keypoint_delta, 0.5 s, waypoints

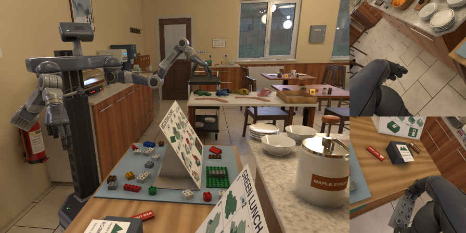R -415 329 810, 0 100 -1, 49 -1 -87, 57, tips 15 11 124, 23 83 125, 6 83 125, -10 43 56, -22 42 51. L 154 191 1462, 0 100 0, -93 0 36, 96, tips 15 12 123, 21 -106 124, 4 -106 125, -13 -107 122, -28 -104 102. Base. Camera 548, -1 29 96, 100 3 0

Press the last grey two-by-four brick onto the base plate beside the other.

R499500499508500488494501514t501534492i498482497m500483496r500500500l501500500 L500500499499500501499500501 B522397596
